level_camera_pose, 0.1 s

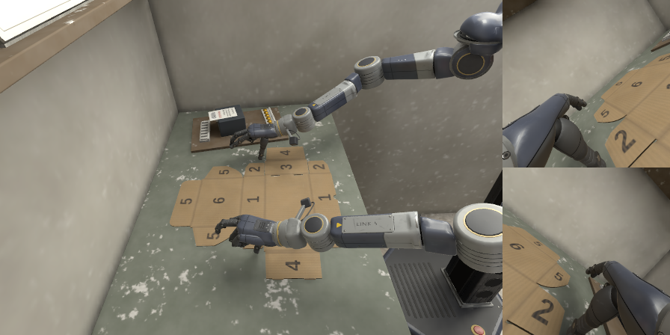R -75 674 907, -56 83 1, -83 -56 0, 96, tips 15 -12 123, 23 106 124, 6 106 125, -10 40 66, -21 39 60. L -92 673 510, -53 83 17, 79 55 -26, 96, tips 15 12 123, 23 -106 124, 6 -106 125, -10 -40 66, -21 -39 60. Base. Camera 1575, -5 64 77, 100 9 0
R481669477444583501417444500096t500500500i500500500m500500500r500500500l500500500 L477668378447583517579555474096t500500500i500500500m500500500r500500500l500500500 B500500500

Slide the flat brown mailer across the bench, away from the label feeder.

R481671477444583501417444500096 L477670377l501500500
